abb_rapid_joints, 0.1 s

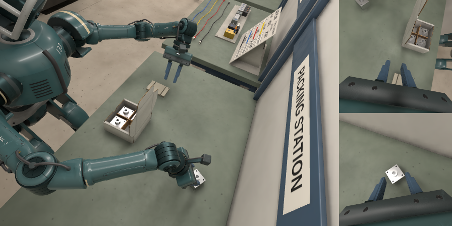R joints 90 18 -84 53 -93 59 1, 706 -78 87, 47 33 -81, 57 -82 -1, 52. L joints 76 52 -47 88 -75 104 -49, 486 252 164, 1 -49 -87, -100 -1 0, 30. Torso joints 254. Base. Camera 630 -414 747, -11 64 -76, 92 35 16
T_ROB_R: MoveAbsJ [90.3,17.6,-84.4,53.0,-93.3,59.3,1.0], vmax, fine, tool0;
T_ROB_R: g_MoveTo 51.8;
T_ROB_L: MoveAbsJ [75.9,52.0,-46.7,87.9,-75.4,103.9,-49.5], vmax, fine, tool0;
T_ROB_L: g_MoveTo 29.7;
Set_torso [254.1];
Set_base [0.0,0.0,0.0];

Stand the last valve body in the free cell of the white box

T_ROB_R: MoveAbsJ [90.2,17.3,-84.4,52.6,-93.4,59.1,1.0], vmax, fine, tool0;
Set_base [-0.1,0.1,0.0];
